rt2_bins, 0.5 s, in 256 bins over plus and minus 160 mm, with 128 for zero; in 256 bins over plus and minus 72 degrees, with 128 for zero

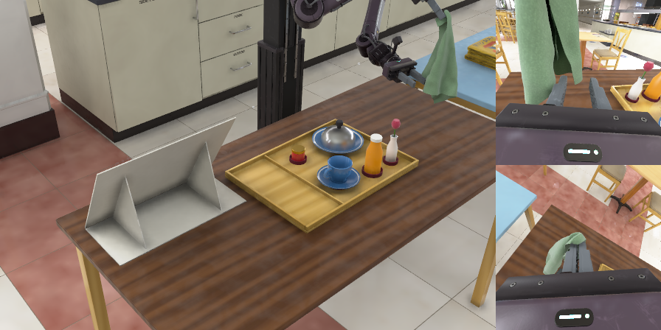R 536 75 399, 74 11 -67, 45 -82 36, 2. L 512 42 168, 97 -22 -10, -22 -97 0, 36. Base. Camera 1528 -1578 1062, -63 54 -56, 65 76 -1

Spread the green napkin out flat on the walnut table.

0 128 128 128 128 128 128 255 150 123 126 128 128 128 170 128 128 128
